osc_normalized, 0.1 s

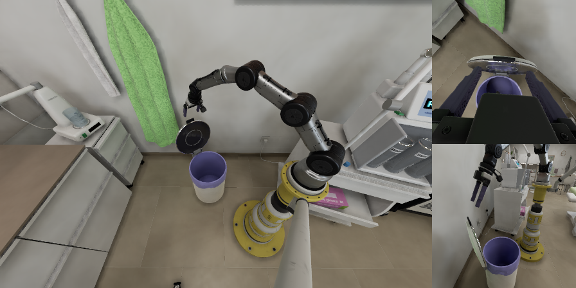R 686 36 854, 45 -7 -89, -16 -99 0, 80. Camera 55 445 1403, 47 -46 -76, -70 -71 0

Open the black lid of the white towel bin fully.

done
